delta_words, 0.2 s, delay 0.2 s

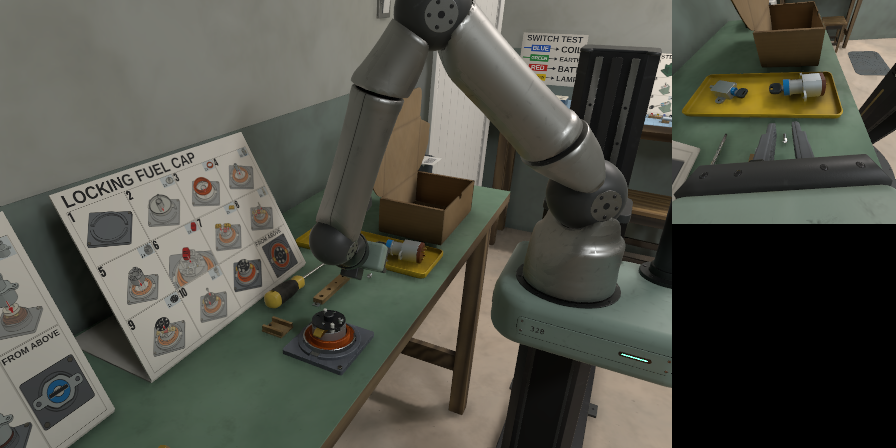R 70 488 922, 32 56 76, 92 0 -39, 22. Base. Camera 1327, 0 40 91, 100 -1 0

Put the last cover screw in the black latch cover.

R left 1 down 22 near 2 ccw 3 close 3 B500500500
